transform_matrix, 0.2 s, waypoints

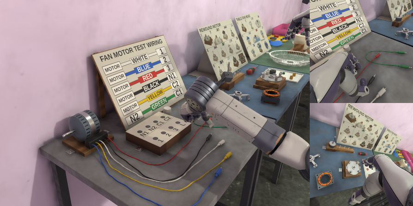R 519 44 1073, 0 0 -100, 100 0 0, 96, tips 15 -12 123, 21 106 124, 4 106 125, -13 107 122, -28 104 102. L 323 560 876, 9 -46 -89, -98 -19 -1, 17, tips 17 -24 106, 17 -69 108, 6 -44 74, -10 -40 66, -21 -39 60. Camera -381 954 1326, 86 -27 -43, -30 -95 0
right matrix: 0.001 1.000 0.000 0.519 1.000 -0.001 0.001 0.044 0.001 0.000 -1.000 1.073; gripper: 0.096; thumb: 0.015 -0.012 0.123; index: 0.021 0.106 0.124; middle: 0.004 0.106 0.125; ring: -0.013 0.107 0.122; little: -0.028 0.104 0.102
left matrix: 0.163 -0.982 0.092 0.323 -0.870 -0.187 -0.455 0.560 0.465 -0.006 -0.886 0.876; gripper: 0.017; thumb: 0.017 -0.024 0.106; index: 0.017 -0.069 0.108; middle: 0.006 -0.044 0.074; ring: -0.010 -0.040 0.066; little: -0.021 -0.039 0.060

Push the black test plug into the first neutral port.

right matrix: 0.001 1.000 0.000 0.520 1.000 -0.001 0.001 0.043 0.001 0.000 -1.000 1.073
left matrix: 0.177 -0.979 0.100 0.321 -0.854 -0.204 -0.478 0.563 0.488 -0.001 -0.873 0.848; thumb: 0.017 -0.023 0.106; index: 0.017 -0.066 0.108; middle: 0.006 -0.043 0.075
